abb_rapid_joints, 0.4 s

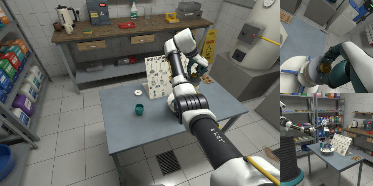R joints 62 17 51 -30 -108 79, 563 -495 303, 0 0 -100, -24 -97 0, 28, tips 15 26 124, 24 67 125, 5 70 125, -10 43 56, -22 42 51. Torso joints 348. Base. Head -18 42. Camera 91 -30 733, 68 -23 -70, -31 -95 1
MoveAbsJ [61.6,17.2,50.8,-29.9,-108.0,78.6], vmax, fine, tool0;
g_MoveTo 28.0;
Set_thumb [14.7,25.6,123.6];
Set_index [24.3,67.4,124.9];
Set_middle [4.8,69.9,124.6];
Set_ring [-10.3,42.9,55.7];
Set_little [-22.0,41.8,50.6];
Set_torso [347.9];
Set_base [0.0,0.0,0.0];
Set_head [-17.9,42.1];

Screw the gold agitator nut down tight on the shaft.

MoveAbsJ [45.9,26.6,81.0,-3.6,-98.4,38.1], vmax, fine, tool0;
g_MoveTo 30.4;
Set_thumb [14.6,24.0,124.5];
Set_index [24.3,69.4,124.9];
Set_middle [6.1,69.8,125.6];
Set_ring [-9.3,39.5,61.2];
Set_little [-21.1,39.6,56.9];
Set_base [-0.1,0.0,0.0];
